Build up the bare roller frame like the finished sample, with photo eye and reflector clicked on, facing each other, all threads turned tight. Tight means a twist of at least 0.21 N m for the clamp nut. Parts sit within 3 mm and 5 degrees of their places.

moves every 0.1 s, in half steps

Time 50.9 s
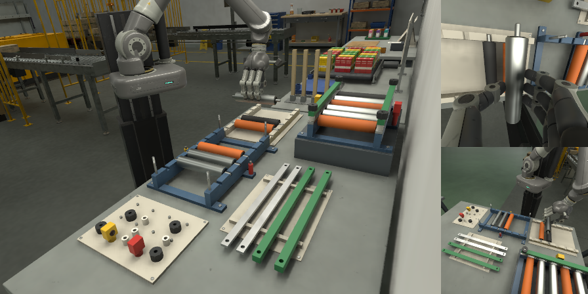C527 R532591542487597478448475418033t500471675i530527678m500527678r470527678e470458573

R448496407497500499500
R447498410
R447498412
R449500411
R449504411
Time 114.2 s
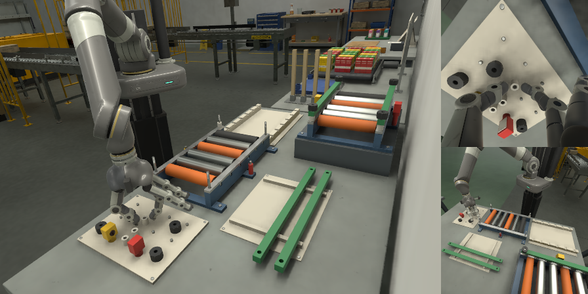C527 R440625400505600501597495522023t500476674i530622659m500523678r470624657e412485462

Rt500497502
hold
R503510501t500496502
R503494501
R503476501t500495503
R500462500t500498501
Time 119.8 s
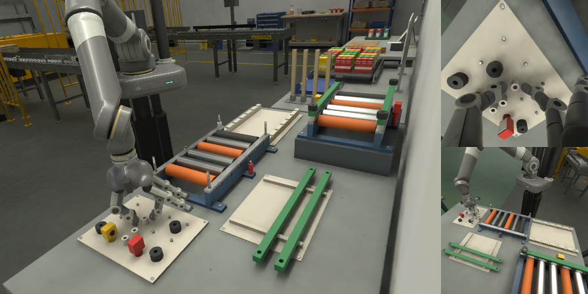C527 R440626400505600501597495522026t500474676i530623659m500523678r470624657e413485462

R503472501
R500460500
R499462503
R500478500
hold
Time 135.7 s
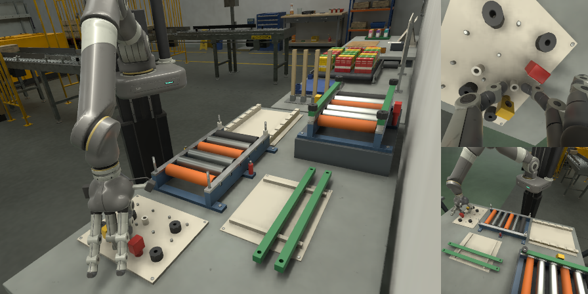C527 R432627382500600495501495400025t500474676i530619662m500523678r470623659e428492460

hold
hold
Rt500504500m500495500r500502498
hold
R500502500
Rt500504500m500496500
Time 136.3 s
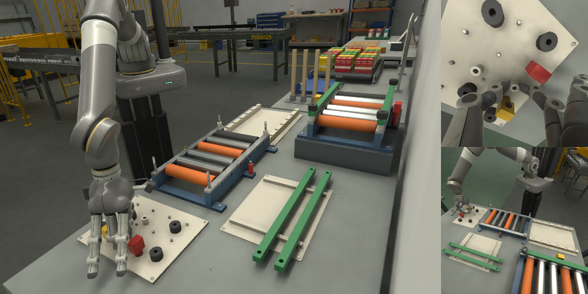C527 R432627382500600495501495400019t500477675i530619662m500520678r470622660e428493460

Rt500504500
Rt500504499i500505496m500493498r500502498
Rt500510497i500501499m500483493r500499501
Rt500514494i500497503m500476489r500495504
R500490500t500513495i500493506m500480491r500492506
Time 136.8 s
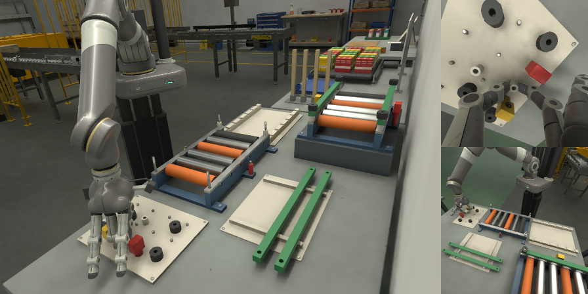C527 R432627382500600495501495400011t500480675i530618663m500515677r470619662e428493460

R500472500i500493506m500482493r500491507
R502452512t500511496i500493505m500484493r500492506
R504438532t500510497i500495504m500484494r500492505
R508434554i500495503m500485494r500496502
R511438576500500500500t500509497m500486495r500499501
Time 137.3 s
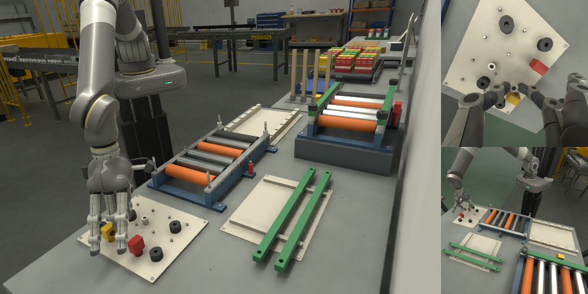C527 R433614388500600494501494400011t500480675i530609669m500515677r470607671e428480467

R513446590i500499501m500487495r500495503
R513454596t500508497m500488495
R512458599t500507498m500489496r500497502
R512462599t500506498r500498501
R513464601m500490496
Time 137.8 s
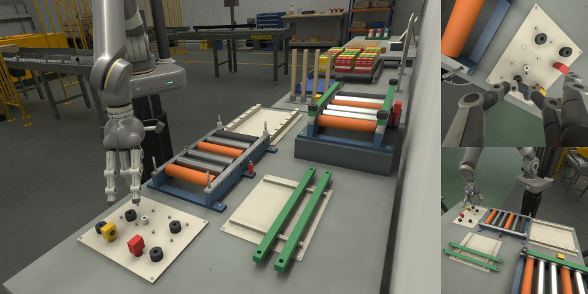C527 R437601414500600493501493400012t500480675i530606672m500515678r470604673e429459485

R513464601r500499500
R514464598t500506498m500491497r500499500
R513466594r500498501
R510472579r500496502
R508480558t500505498m500491497
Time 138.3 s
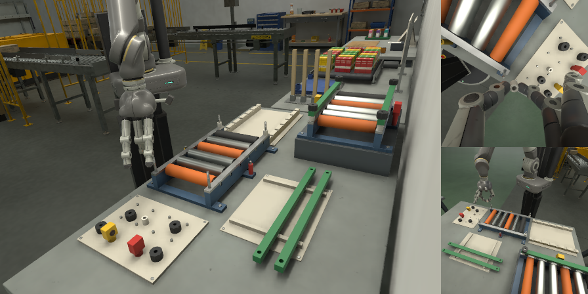C527 R441592440500600493501493400012t500480675i530606671m500516678r470600674e428446505

R504488534m500492497
Rr500498501
R501500502
hold
hold
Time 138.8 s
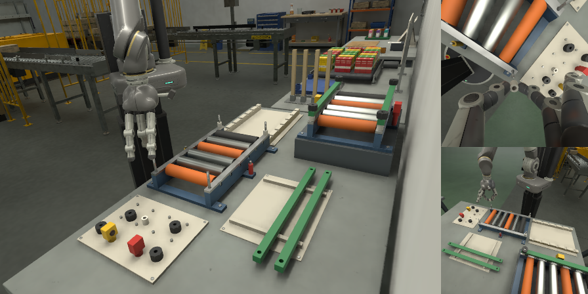C527 R441590444500600494501494400012t500480675i530606671m500516678r470598676e428444509

R500518500
R499534498503500501500
R501538497
R501532497
R498528501
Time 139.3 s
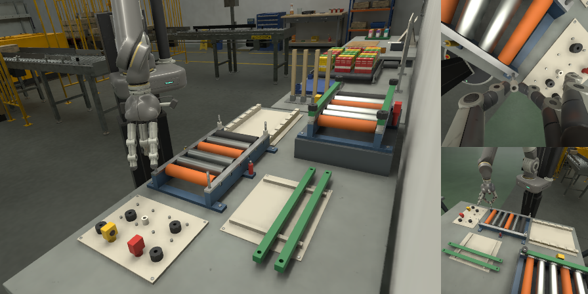C527 R441598444499600496501496400012t500480675i530606671m500516678r470597676e430448502

R500526500
R500534500
R500540500
R500542500
R500536500
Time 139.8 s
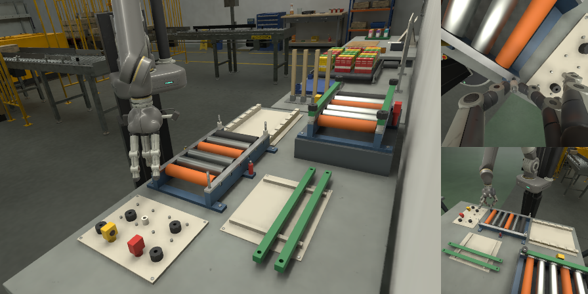C527 R441608444499600496501496400012t500480675i530606671m500516678r470597676e432453495

R500526500
R500518500
hold
R500502500
hold
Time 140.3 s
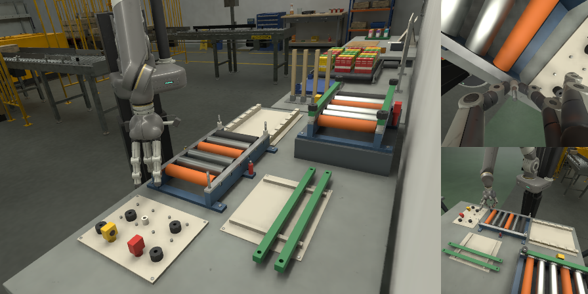C527 R441612444499600495501495400012t500480675i530606671m500516678r470597676e433455492

Rt500506498m500491496r500499500
Rt500504499i500501499m500493498
Rt500501499m500498499r500501500
Rt500499500i500501500m500501500r500501500
Rt500498500i500502499m500502500
Rt500496500m500503500
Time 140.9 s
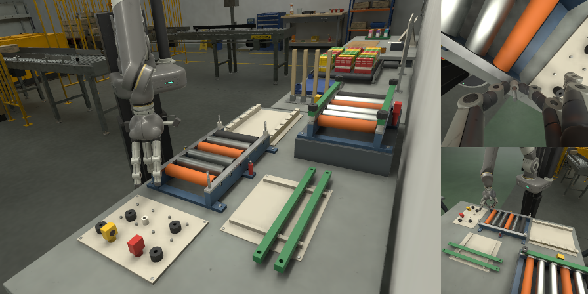C527 R441612444500600495501495400015t500479675i530606672m500518678r470598676e433455492

Rt500495500m500504500
Rt500495500
Rt500495501
R498498501
R498480501
R500458500500498500500t500499500i500502498m500502500r500503498
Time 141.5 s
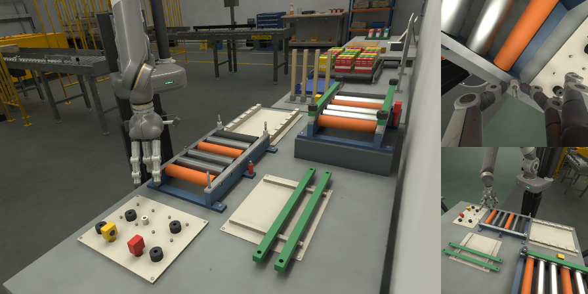C527 R441610444500600495501495400024t500474675i530606671m500521678r470598676e433454493

R501434496500488500500t500501500i500509494r500514492
R500420492500476500500i500513490r500516490
R498426482503458501500i500512491r500516490
R500444473503442503500i500510491r500512491
R501468464503440503500i500507494r500511491
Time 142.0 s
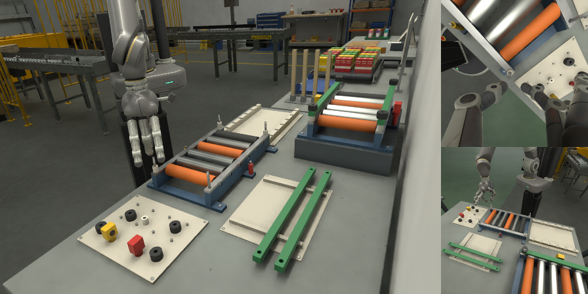C527 R441593441500600495525495403025t500474675i530618663m500523678r470615665e426446504

R502486460503444501500r500506495
R500496452504438501500i500503497r500508493
R499500444503428501500r500505496
R500504439502424499500i500501499r500503497
R501508441502424499500r500501499
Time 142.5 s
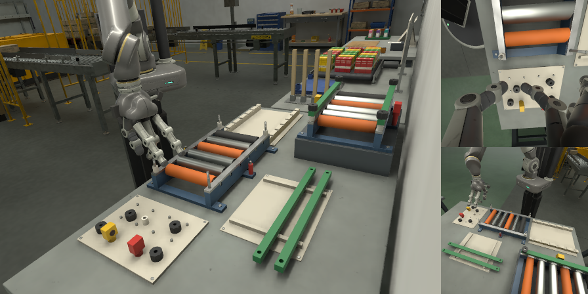C527 R441591427501600499582499443025t500475675i530624657m500523678r470624658e421451494

R499512442502422499500
R499516444500422500500
R501522443499424498500
R500528448501424497500
R500534452501422497500
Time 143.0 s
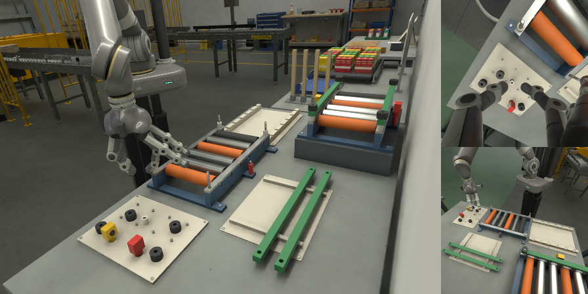C527 R441596411502600502599498513025t500475675i530625657m500523678r470625657e414462480

R501538456499422496500
R501544462499422496500
R500552466499424496500
R500566473499432496500
R500574479499444496500
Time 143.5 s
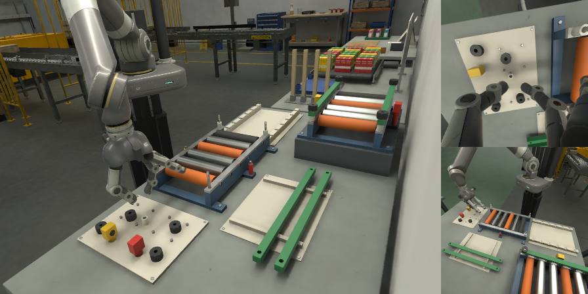C527 R441608402503600504570495572025t500475675i530625657m500523678r470625657e408477467

R500564487499468498500
R501546496
R500522500498498501500
R501506502
hold
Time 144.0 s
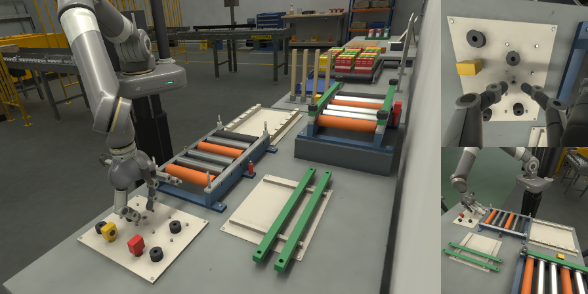C527 R441620400503600505553494585025t500475675i530625657m500523678r470625657e407485463

R500500500
hold
R500504500500488500500
R500508500500476500500
R500518500500478500500
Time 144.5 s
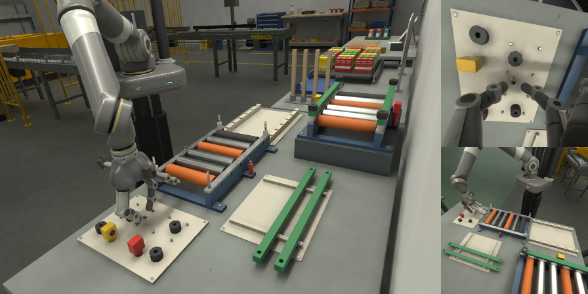C527 R441621400502600505545495589025t500475675i530625657m500523678r470625657e407486462

R500526500500486500500
R500528500
R500522500
R500512500
hold
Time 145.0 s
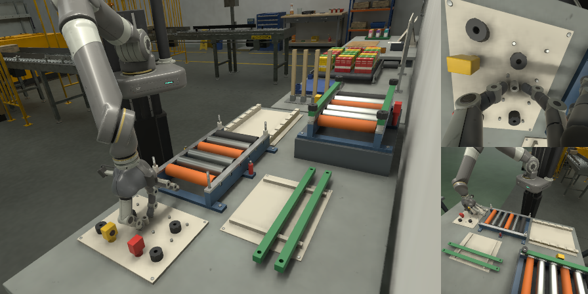C527 R441627400502600505540495592025t500475675i530625657m500523678r470625657e407490460

Rt500499501
hold
Rt500503501m500496500
Rt500504500m500495500
Rt500505500m500495500
Rt500501500m500499500
Rt500506498i500498502m500491497r500498502
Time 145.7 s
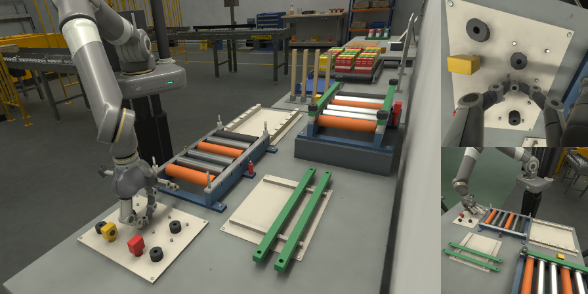C527 R441627399502600505540495592017t500478676i530625657m500519678r470625657e407490460

Rt500512496i500494505m500482493r500494505
R501500502t500516494i500493506m500477490r500493506
R500482500i500492506m500480491r500492506
R503462501t500513495i500492506m500481492r500492506
R517448507t500512496i500492506m500482493r500492506
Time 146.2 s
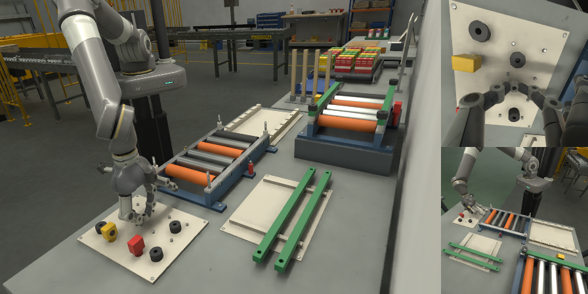C527 R441623400502600505540495592011t500481675i530616664m500515677r470616664e407487461

R538442513t500511496i500492505m500484493r500492505
R559440521t500510496i500492505m500485494r500492505
R575440527t500509497i500492505m500486495r500492505
R584442533i500492505r500492505
R586446534t500508497i500492505m500487495r500492505
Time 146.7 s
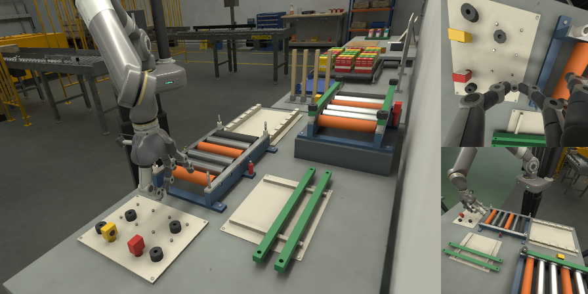C527 R458607406502600505540495592011t500481675i530604672m500516677r470604672e414476468

R585448532i500491504m500488495r500494503
R587450531t500507498
R585452530i500495502m500489496
R578456528r500498501
R560466523t500507497m500490496r500497501
